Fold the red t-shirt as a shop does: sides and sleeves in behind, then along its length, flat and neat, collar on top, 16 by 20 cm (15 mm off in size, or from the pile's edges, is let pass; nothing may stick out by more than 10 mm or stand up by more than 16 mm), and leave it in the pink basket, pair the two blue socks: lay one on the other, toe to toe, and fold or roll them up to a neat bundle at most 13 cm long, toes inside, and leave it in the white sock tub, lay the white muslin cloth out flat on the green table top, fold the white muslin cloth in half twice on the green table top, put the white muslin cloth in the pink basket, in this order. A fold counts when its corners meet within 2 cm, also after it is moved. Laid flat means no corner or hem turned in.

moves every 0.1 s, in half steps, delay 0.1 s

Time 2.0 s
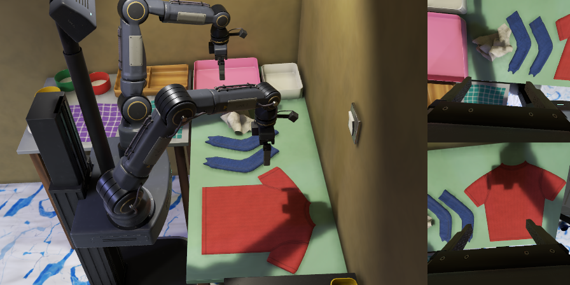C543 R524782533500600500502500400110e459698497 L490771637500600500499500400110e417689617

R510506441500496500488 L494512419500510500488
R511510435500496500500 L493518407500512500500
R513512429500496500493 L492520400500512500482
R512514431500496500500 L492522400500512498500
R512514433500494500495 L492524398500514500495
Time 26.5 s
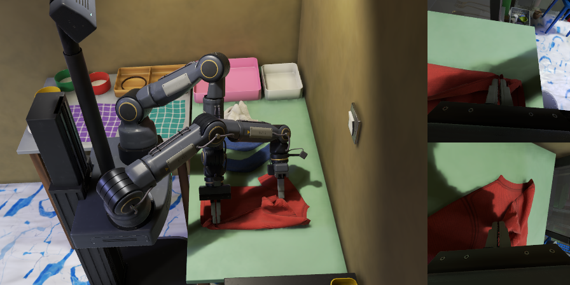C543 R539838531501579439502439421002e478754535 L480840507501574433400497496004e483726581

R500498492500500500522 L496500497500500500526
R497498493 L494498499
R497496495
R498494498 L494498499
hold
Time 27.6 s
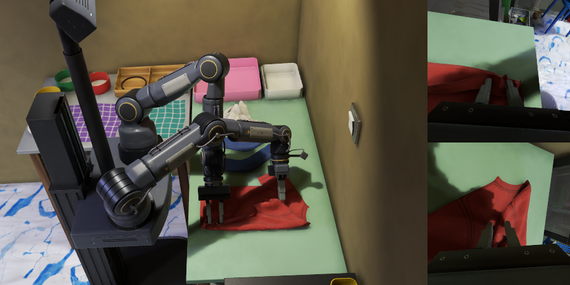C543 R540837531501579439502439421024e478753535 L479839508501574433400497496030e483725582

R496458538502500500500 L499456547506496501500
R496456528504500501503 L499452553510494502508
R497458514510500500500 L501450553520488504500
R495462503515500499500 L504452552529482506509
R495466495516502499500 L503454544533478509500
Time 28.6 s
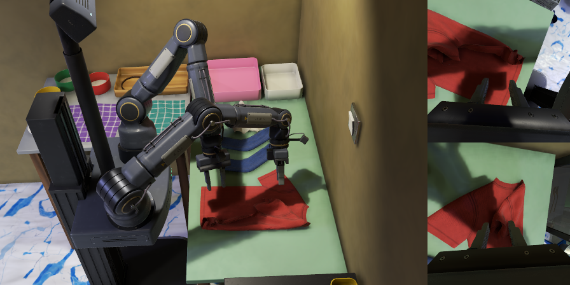C543 R538820535501590456501456410039e475733529 L482817532505595471406495466042e464704600

R492474488516500499500 L508466542535480509500
R491472486516500501500 L511466545533478509503
R491470486516500501500 L514466552529476508500
R489468483518500500500 L517464559525472507500
R484466478520500500500 L519466567515468505500
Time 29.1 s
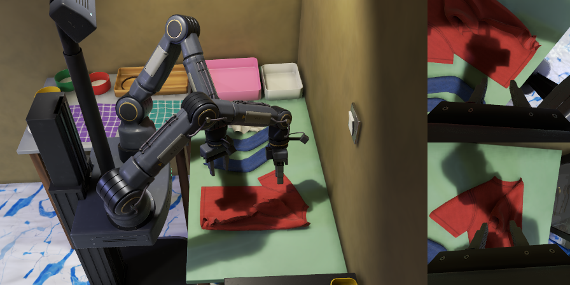C543 R536813532501595470502470405044e473721519 L485808544501600498416499446045e458699600

R478462469522500501500 L525466577506464501500
R472460457524500501500 L531466588500460500500
R467458452524500501500 L536466593500460500500
R466458448522500501500 L540468594500462500500
R468462448520500500500 L539470590502466498500
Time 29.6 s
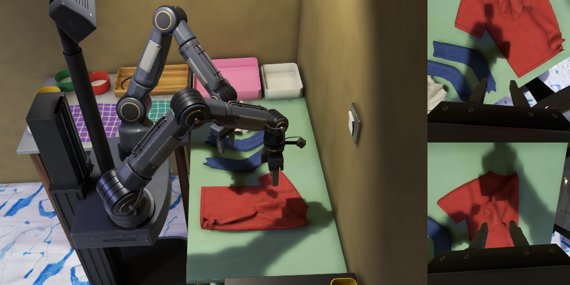C543 R529803521501600490502490400044e466705501 L494799567500600500439500421045e447695610

R474470458516500501500 L530476572502472498500
R478476467512500500500 L523482556500480500500
R488486481 L512490531500490500500
hold
R498500500
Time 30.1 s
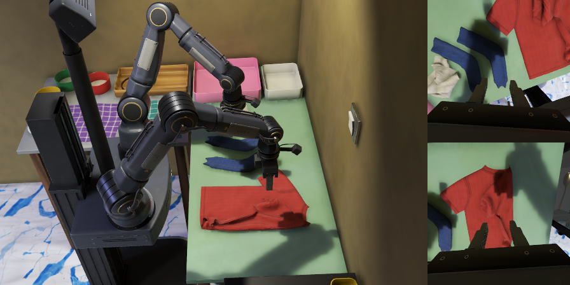C543 R525798515501600499502499400044e461699491 L499796579500600500451500413045e443694614

hold
hold
R498498500502500500500
R487498493504500501503 L506502489498496500500
R466500485506500499500 L518508473496492501500
R442504474512500500500 L532518452494486501500
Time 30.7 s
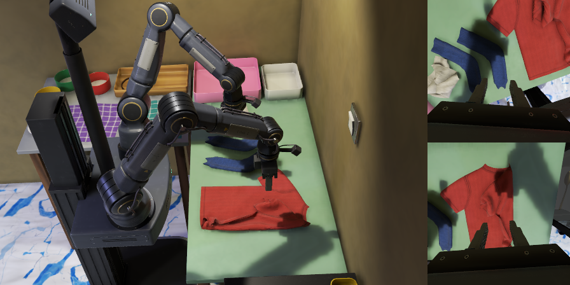C543 R522799513500600502502502400045e460698489 L501797577500600499454499411045e445695613

R424510464516500501500 L542528433489480502500
R413518458520500500500 L551538423487476501497
R408526459522500501500 L554546417485472503500
R412532460524500501503 L551552419484472501500
R417538465524500501500 L545556421484472501497
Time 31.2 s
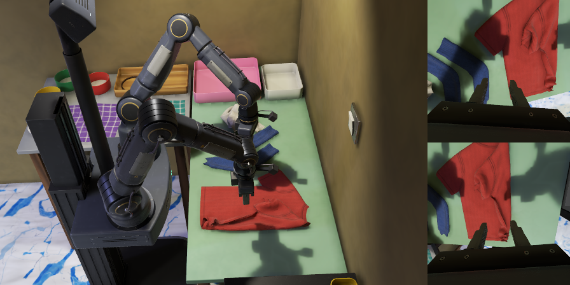C543 R501804504500598520502520402050e448692472 L514807558499599487474488404042e464705605

R425546468524500501500 L539560428484472501500
R431554476524500503500 L535564432483474503500
R435564487524500503500 L531570437483476503500
R440574504522500501500 L526572444485480503500
R448572514520500500500 L519564457487484501500
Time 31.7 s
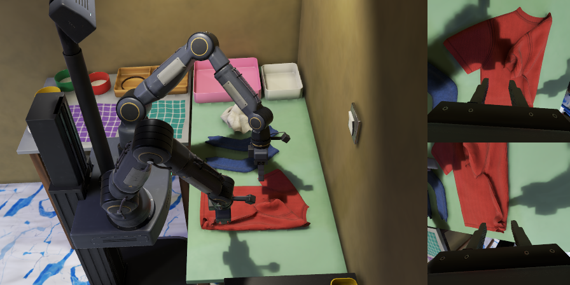C543 R484820499499592540501540408050e451698457 L523825540500597474496474404041e478718596

R462560515516500499500 L512550470489488502500e532548494
R475540511510500500500 L508532483494492501500
L504516493
R495504503
hold
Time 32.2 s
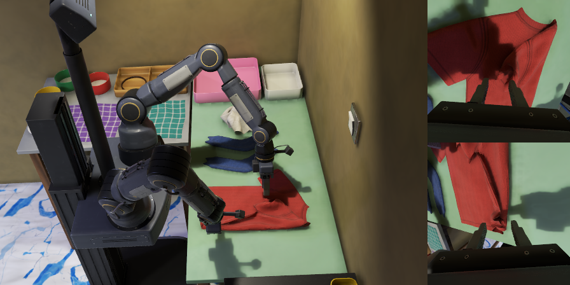C543 R478829501499588548501548412050e457706449 L525833536501595470502470405041e482725595

hold
L498498502
hold
L499496504
hold
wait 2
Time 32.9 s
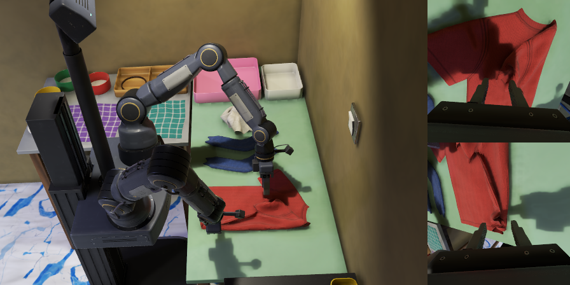C543 R479829501499588547501547412050e457706449 L525832536501595469502469405041e482725595

R497500504 L496500497502494500500
R495502503 L497502495506488501497
R493504505 L497504493510482502500
R493506505500500500497 L498508491514478503500
R493510507 L496512489518474504500
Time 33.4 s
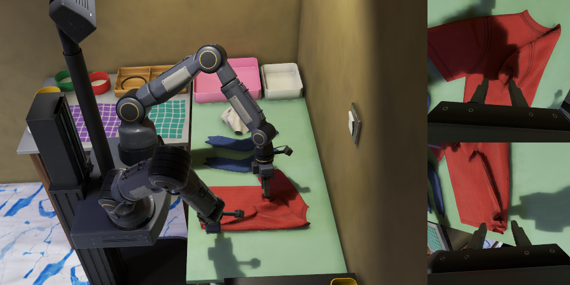C543 R478830502499588547501547412050e458707449 L525833535503597476514476404041e482723588

R494512509 L496514491518472504500
R494516511 L498516491518472504500
R493516513 L499516496516474503500
R493518515 L499518496510484502500
R495520515 L498516498
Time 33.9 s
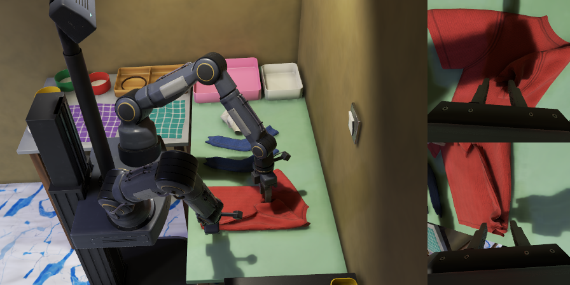C543 R477834505499588547501547412047e463711448 L525838532503599490535489407038e481723574

R497520514 L498516500500500500497
R500516512 L498510500
L498506500
hold
hold
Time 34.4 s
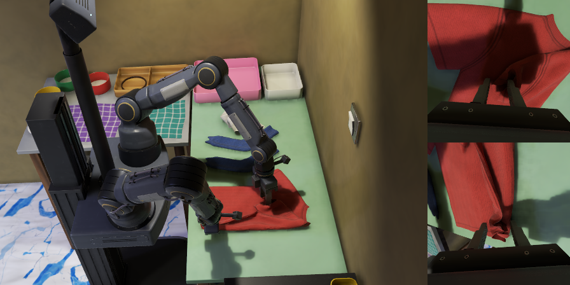C543 R476838507499588547501547412047e466715448 L525841532503599490535490407035e482725573

hold
hold
hold
R498500502500500500492
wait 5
R498498500500500500492
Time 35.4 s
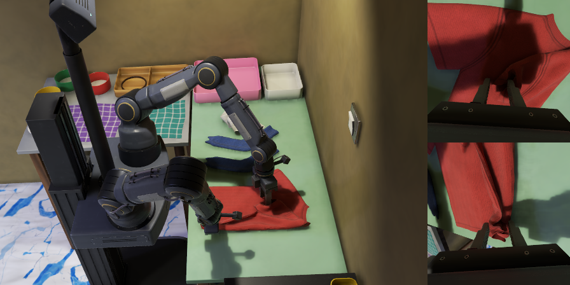C543 R476838507499588547501547412039e466715448 L525841532503599490535490407035e482725573

hold
hold
hold
R498498502500500498490
R498500502500500498490
hold
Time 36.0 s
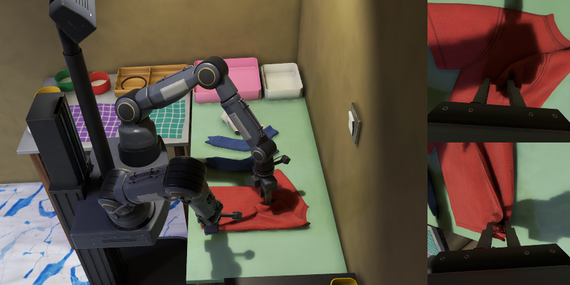C543 R476838507500588548501548412021e466715447 L525841532503599490535490407035e482725573

hold
R500498502500500500492
hold
hold
hold
hold
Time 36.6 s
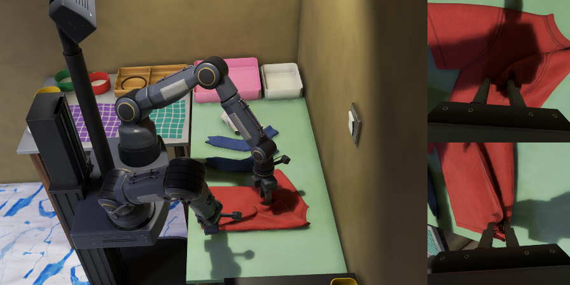C543 R476838507499588548501548412013e466715447 L525841532503599490535490407035e482725573

hold
R498498500500500500495
hold
R498500502500500500503
R498500502
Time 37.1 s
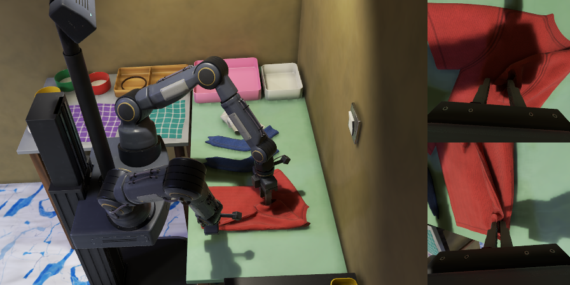C543 R476838507499588548501548412006e466715447 L525841532503599490535490407035e482725573

hold
R498498502498500500495
R498498502
hold
hold
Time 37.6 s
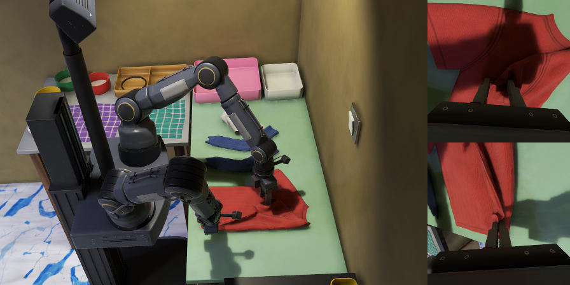C543 R476838507499588547501547412003e466715448 L525841532503599490535490407035e482725573

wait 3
L500500502
L500502502
L498504502
hold
L498502500
hold
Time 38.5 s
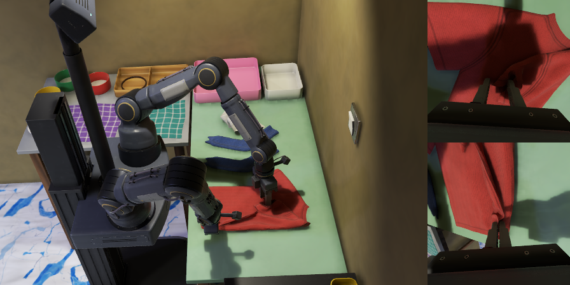C543 R476838507499588547501547412003e466715448 L525841532503599490535490407035e482726573

hold
hold
L500500502500500500496
L500500500
L500502498500500500490
L499502496500500500490
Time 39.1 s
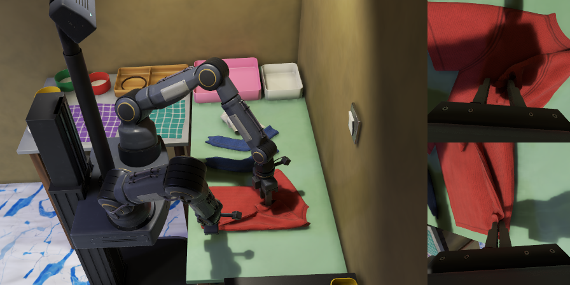C543 R476838507499588547501547412003e466715448 L525842532503599490535490407027e482726572

L499502496500500500497
L499502496
L501502496500500498493
L501502496
L498502498500500500497
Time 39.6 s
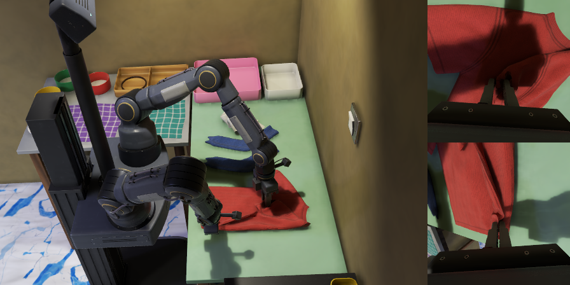C543 R476838507499588547501547412003e466715448 L526842530504599491535490407018e483727571

L498502498
L498502498498500500496
L501502496
L500500498500500500497
L498500498
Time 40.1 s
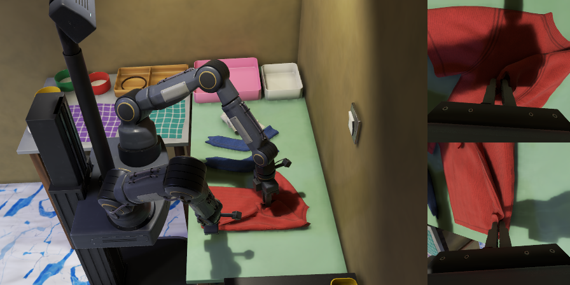C543 R476838507499588547501547412003e466715448 L526842529504599490535489407007e483727571

L498502498500500500497
L501502496
hold
L498500498
L498500498
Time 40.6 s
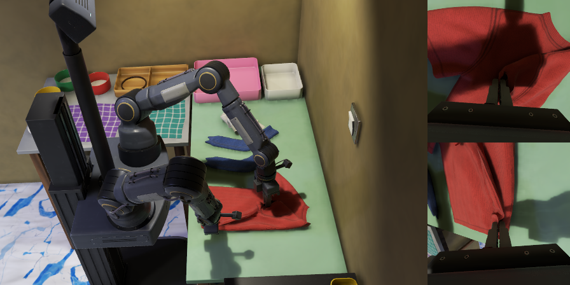C543 R476838507499588547501547412003e466715448 L526842529503599490536490407003e483728570

hold
L498502500
hold
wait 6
R496496497496500501500 L503490496500502500500
R495492495490498500500 L506480493500506500500
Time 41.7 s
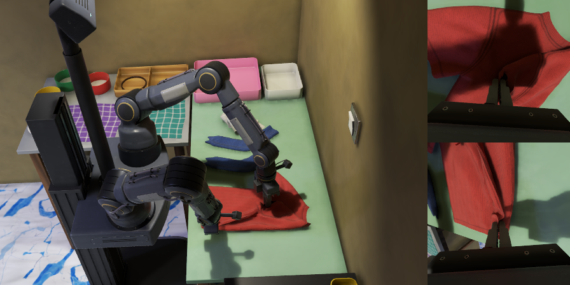C543 R476838507499589546501546411003e466714449 L527842528503599490535490407003e483728570

R495488495486498499500 L506474491500508498500
R495488495486500499500 L506472493500508498500
R495488495486500499500 L506470491500508498500
R495490495488500500500 L506474493500506500500
R496494497492500500500 L503482495500504500500
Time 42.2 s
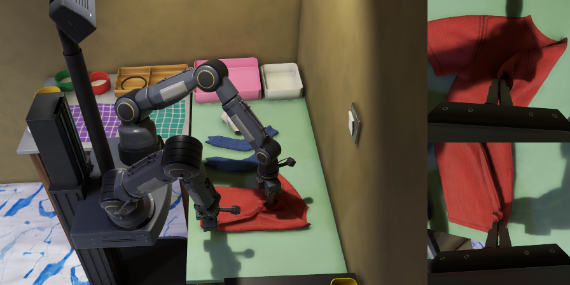C543 R475835505499593536502536407003e464706461 L529835525504599490529490405003e481725570

hold
hold
hold
R498498500 L500496500
R496494497498500500500 L501486496498502498500
R495492495494500499500 L502474488499504496500
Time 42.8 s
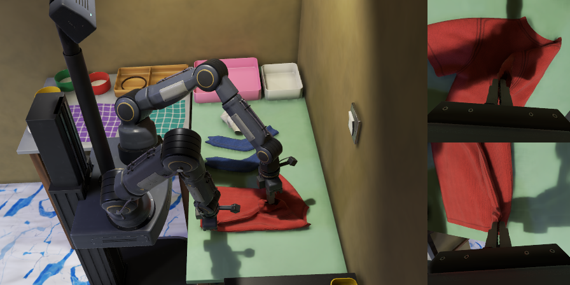C543 R475835505499594535502535406003e464705463 L529834525504599490528490405003e481725570

R491488492492500498500 L506460481501504496500
R490486490490500500500 L510452473501506496500
R489484485488500500500 L511448466499508494500
R489484483486500499500 L510448461500508492500
R488484481486500499500 L513450458502508492500
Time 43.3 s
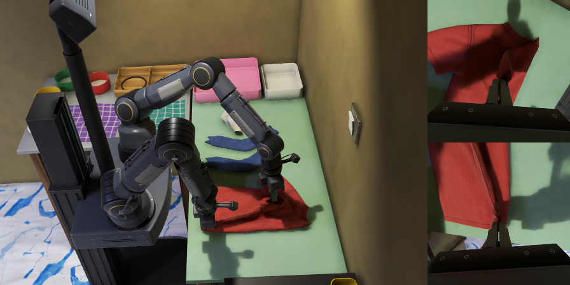C543 R473832502500596527502527404003e459699471 L532823518507599490522488403003e478721567

R488486481488500500500 L513456456502508492500
R490490480490500500500 L512460451500510492500
R492490478492500500500 L510464449500512490500
R490490478494500501500 L509466445500514488500
R489492475494500501500 L508470442500514488500
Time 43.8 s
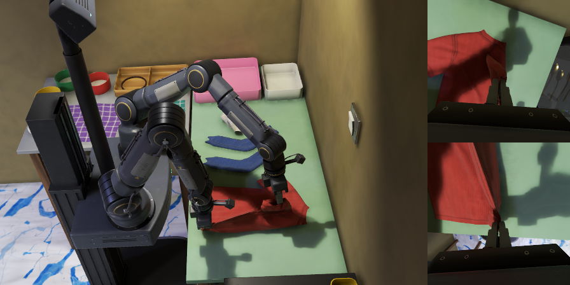C543 R471829496500598518502518402003e454695476 L535813506514598490513488402003e475721559

R491494476 L506474440500512490500
R492494478494500499500 L506478442500512492500
R493496482 L506484452500510492500
R495498487496500501500 L503486466499506494500
R498498491 L500494482499504496500
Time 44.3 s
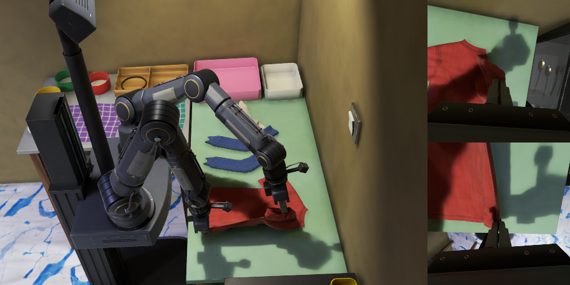C543 R469827490500599515502515401003e451693476 L537808492521597488501488401003e474724551

L499496494
hold
hold
hold
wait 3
R496502497502500498500 L498500491
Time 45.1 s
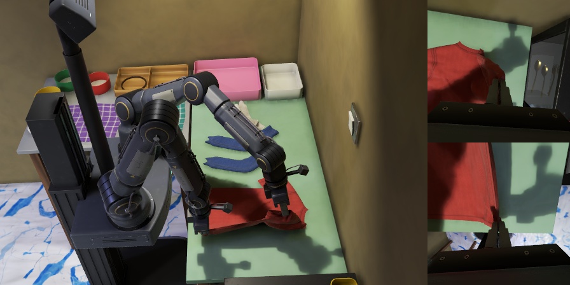C543 R470827490500599514502514401003e451693476 L537807490522597488500487401003e473724551

R496506489504500499500 L498504481498500500500
R496508481506500499500 L497510467496500499500
R497510477506500499500 L496514460495500497500
R495514474508500500500 L495518454493500496500
R495518473510500500500 L496522452491500496500
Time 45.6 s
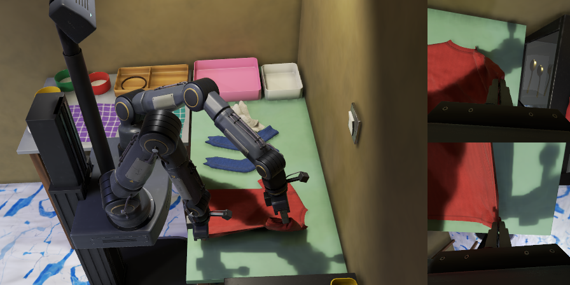C543 R469830485500598520502520402003e452696465 L537810481523596484500484401003e473729546

R495518474510500500500 L495524454493500496500
R495518474508500500500 L495526454493500496500
R495520476506500501500 L497530456493500496500
R497520477506500501500 L498532461493500496500
R498520479506500499500 L497534465493502496500
